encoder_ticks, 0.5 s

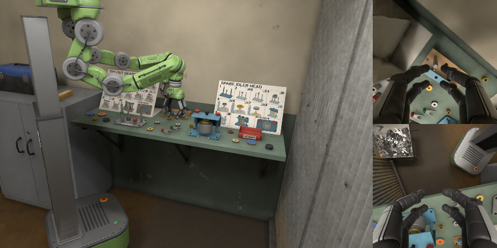R joints 20 -25 77 62 118 150 -22, 435 -328 170, 0 0 -100, -50 86 0, 29, tips 18 -23 147, 18 22 146, -18 22 146, -18 -23 146. L joints -8 31 35 32 138 121 -47, 638 119 134, 0 0 -100, 97 -23 0, 21, tips 18 19 147, 18 -18 147, -18 -18 146, -18 19 146. Torso joints 796. Base. Camera -192 -1408 626, 51 78 -37, 85 -53 4
2278,1759,2921,2758,3389,3758,1792,29,18,-23,147,18,22,146,-18,22,146,-18,-23,146,1957,2397,2445,2415,3622,3426,1514,21,18,19,147,18,-18,147,-18,-18,146,-18,19,146,796,0,0,2048

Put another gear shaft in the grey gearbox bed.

2278,1758,2921,2758,3389,3758,1792,29,18,-23,146,18,23,147,-18,23,147,-18,-23,146,1957,2399,2416,2420,3643,3389,1535,10,18,13,147,18,-13,147,-18,-13,146,-18,14,146,796,0,0,2048
